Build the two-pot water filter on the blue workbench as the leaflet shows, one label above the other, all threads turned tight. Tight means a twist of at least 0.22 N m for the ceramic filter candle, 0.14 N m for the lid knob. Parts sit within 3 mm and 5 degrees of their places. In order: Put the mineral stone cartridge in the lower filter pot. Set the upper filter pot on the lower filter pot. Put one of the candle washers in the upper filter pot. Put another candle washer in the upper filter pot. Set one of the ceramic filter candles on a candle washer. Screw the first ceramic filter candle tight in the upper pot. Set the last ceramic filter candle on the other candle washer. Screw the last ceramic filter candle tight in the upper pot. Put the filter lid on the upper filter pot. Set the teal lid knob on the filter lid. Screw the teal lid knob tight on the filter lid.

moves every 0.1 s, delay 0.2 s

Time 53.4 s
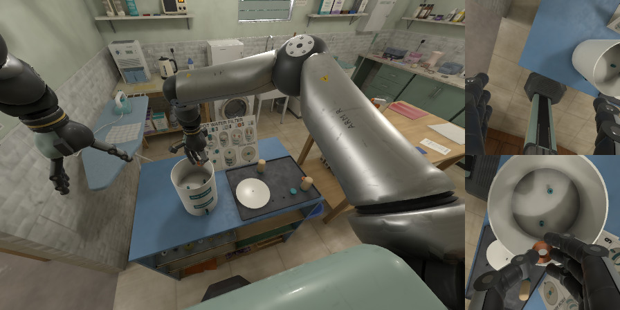C546 R466619357500600500428500569012t500487644i523511646m500516647r477510646e532524328 L409583317500600500581500559126t500576645i523426647m500426647r477426647e382498248 E484546

hold
Rt500502499i500501500
Rm500495499
R504501500
Rt500504499
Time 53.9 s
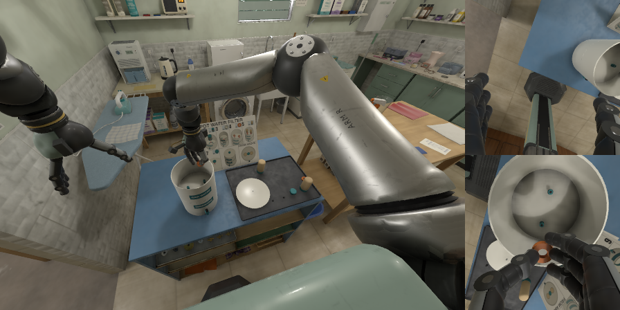C546 R466619357500600500428500569012t500487644i523512646m500516647r477511646e532524329 L408583317500600500581500559126t500576645i523426647m500426647r477426647e382498248 E484546

Rm500495498
Rt500503499
hold
R501500499t500502499m500496498r500501500
R498509499
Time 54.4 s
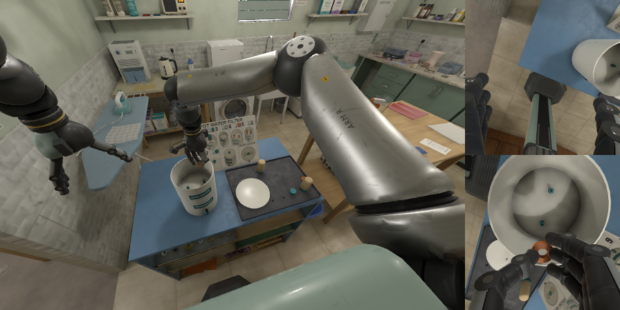C546 R466620357500600500428500569011t500487645i523512646m500516647r477511646e533524329 L408583317500600500581500559126t500576645i523426647m500426647r477426647e382498248 E484546

R494520499500500499500m500496499
R495532499t500503499
R499539500t500504498i500499500m500495499r500499500
R502533500
R503522499
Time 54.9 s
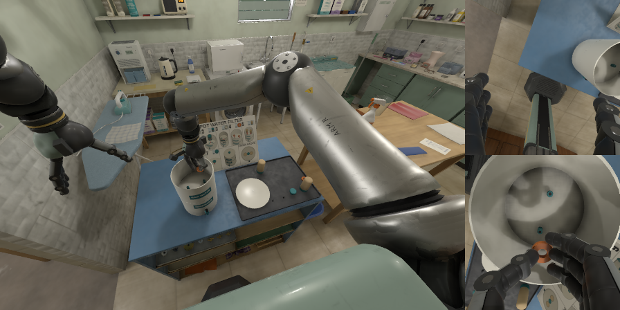C546 R464631357501600500428501569011t500486645i523512646m500515647r477512646e529530330 L408583317500600500581500559126t500576645i523426647m500426647r477426647e382498248 E484546

R502510498t500503499
R502502498m500495498
Ri500501500
Rr500501500 L501499499
R501500499t500502499
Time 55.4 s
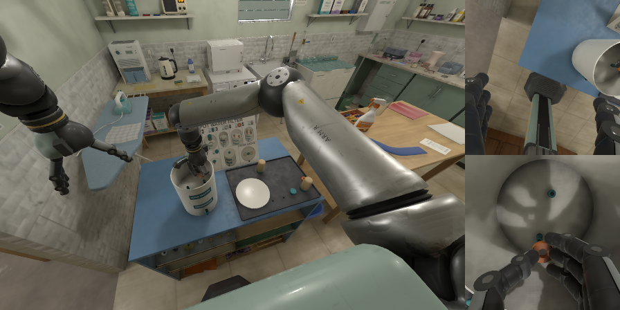C546 R464639357501600500428501569011t500487644i523511646m500516647r477511646e528537331 L408583317500600500581500559126t500576645i523426647m500426647r477426647e382498248 E484546

R503510498500500501500e498503500
R506520496t500503499e500511502
R506522496t500504498i500499500r500499500e501516503
R503519498t500505498m500495498e497514501
R501514499
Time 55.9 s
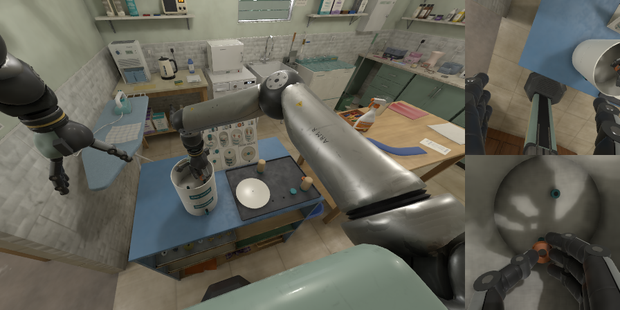C546 R465645356500600500428500569012t500486644i523512646m500515647r477512646e528538331 L408583317500600500581500559126t500576645i523426647m500426647r477426647e382498248 E484546

R501511498
R501509499500500501500
R501508499
R501505499
hold
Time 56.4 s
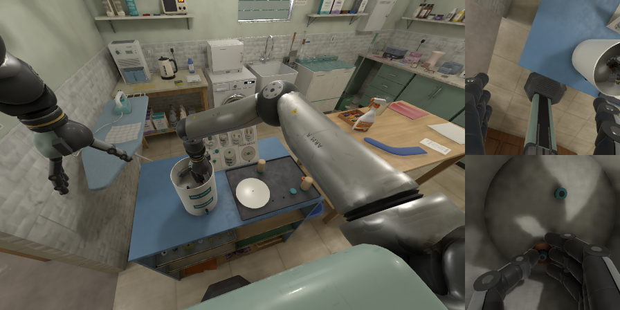C546 R465652356500600500428500569012t500487644i523511646m500516647r477511646e528544332 L408583317500600500581500559126t500576645i523426647m500426647r477426647e382498248 E484546

hold
hold
R501498500t500502499i500501500m500496499r500501500
Rt500498500i500504500m500499499r500504500
R501497499t500495501i500506501m500502500r500506501
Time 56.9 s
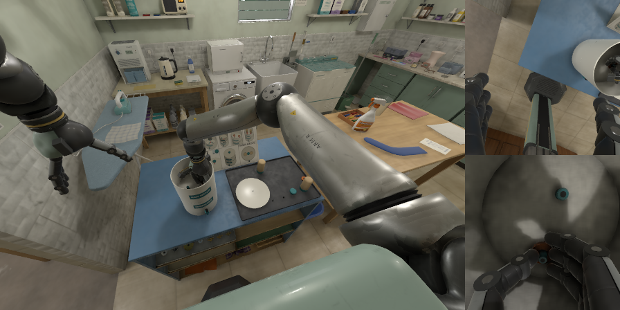C546 R465653356500600500428500569012t500486644i523511646m500516647r477511646e527545332 L408583317500600500581500559126t500576645i523426647m500426647r477426647e382498248 E484546

R501493499t500495501r500506501
R501488499
R500479498t500498500m500501500
R498470496
R496459496e497476495
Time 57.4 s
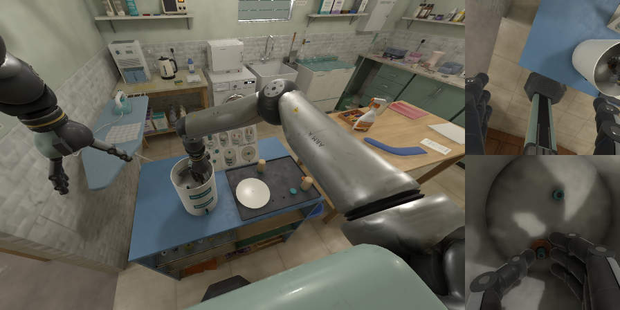C546 R465649356499600500428500569018t500482645i523517646m500517647r477517647e528543332 L408583317500600500581500559126t500576645i523426647m500426647r477426647e382498248 E484546

R495454496e496472493
R497458496
R502466498
R515464502
R528463505
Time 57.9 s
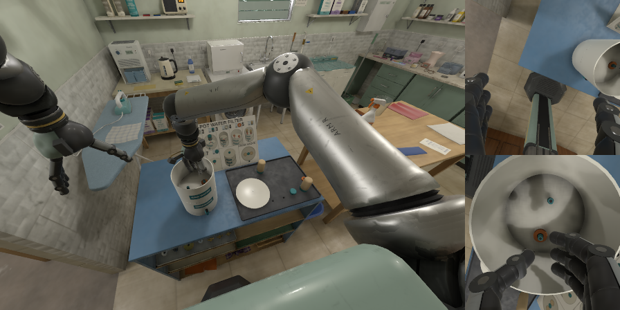C546 R463628355499600500428499569019t500481645i523517647m500517647r477517647e529530330 L408583317500600500581500559126t500576645i523426647m500426647r477426647e382498248 E484546

R545481509499499500500
R556504511499498499500e543495506
R561517512500498499500
R559520512500498500500
R558522511499498500500
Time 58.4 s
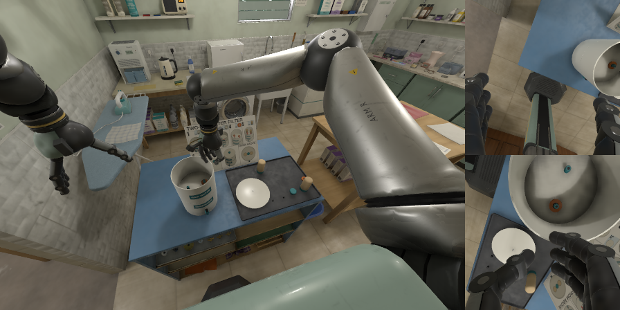C546 R483620359500600500426500568019t500481645i523517647m500517647r477518647e546522331 L408583317500600500581500559126t500576645i523426647m500426647r477426647e382498248 E484546

R559522512500498500500e541508500
R558521512500498500500e539509498
R558520511500498500500e541519498
R559521511500498499500e542521496
R559521511500498500500e540524494
